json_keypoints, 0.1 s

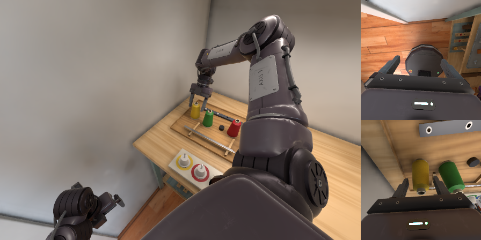R 471 -515 903, -8 37 -93, -98 -21 0, 66. L 365 84 771, 0 0 -100, 0 -100 0, 110. Base. Head -43 45. Camera 114 -58 1376, 51 -48 -71, -68 -73 0
{"right": {"points": [479.9, -559.9, 1014.2, 512.6, -506.3, 903.2, 428.6, -524.4, 903.0]}, "left": {"points": [365.2, 84.0, 891.2, 365.0, 19.2, 771.1, 365.0, 149.2, 771.3]}, "base": [0.0, 0.0, 0.000], "head": [-0.751, 0.787]}

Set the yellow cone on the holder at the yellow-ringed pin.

{"right": {"points": [480.5, -560.3, 1013.8, 499.8, -509.6, 902.8, 442.4, -522.0, 902.7]}, "left": {"points": [365.3, 83.9, 891.3, 365.0, 19.2, 771.1, 365.0, 149.2, 771.4]}, "head": [-0.749, 0.785]}
